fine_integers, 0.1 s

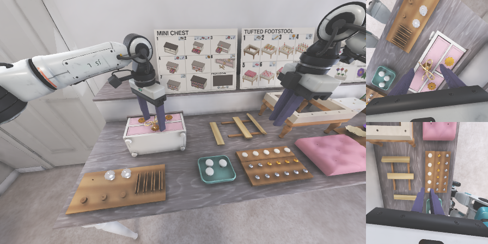R 471 -320 213, 1 0 -100, -100 0 -1, 17. L 518 116 158, 0 -1 -100, 66 75 0, 86. Base. Head 0 42. Camera 154 0 488, 74 0 -67, 0 -100 0
47086,-32002,21259,-22142,22235,-68,1740,51848,11648,15832,11034,29368,-67,8627,0,0,0,16,7341

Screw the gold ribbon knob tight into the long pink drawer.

47087,-32007,21262,-22141,22236,-68,1740,51844,11659,15839,10454,29582,-66,8814,0,7,0,14,7338
